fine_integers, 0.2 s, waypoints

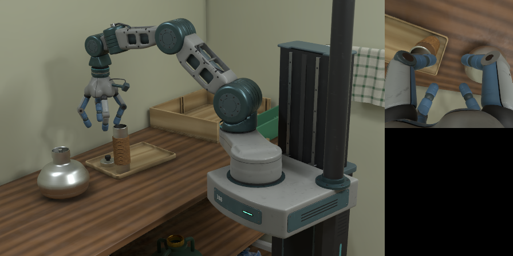R 188 -607 209, 2 -4 -100, 95 -32 3, 72, tips 0 -46 157, 46 0 157, 0 46 157, -46 0 158. Base. Camera 1054 1039 813, -57 -75 -33, -79 61 -2
18838,-60694,20898,25205,18017,-104,7244,0,-4578,15716,4553,0,15741,0,4566,15744,-4608,0,15751,0,0,0

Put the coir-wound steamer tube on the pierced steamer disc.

14148,-61072,21384,25408,18460,-23,7225,0,-4591,15712,4582,0,15733,0,4631,15801,-4638,0,15743,4,0,7
